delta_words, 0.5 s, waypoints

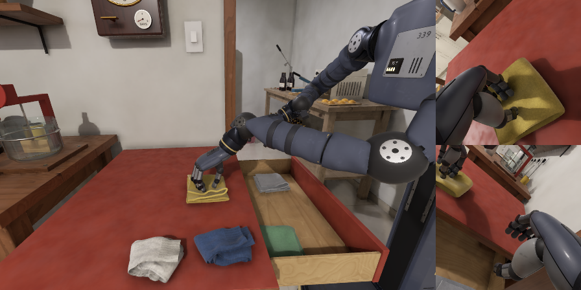R 159 277 779, -37 93 -1, -93 -37 -4, 58, tips 15 10 124, 21 83 125, 4 83 126, -13 84 122, -27 85 109. L -37 334 544, -3 100 0, 100 3 2, 20, tips 15 -31 124, 21 -66 125, 4 -66 125, -12 -61 122, -27 -62 109. Base. Camera 1161, -1 35 94, 100 3 0

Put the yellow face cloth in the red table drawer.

R right 0t500500500i500500500m500500500r500500500 L right 57 down 2 away 20 tipright 1 open 1t500501500i500501500m500500500r500500500l500500500 B500500500
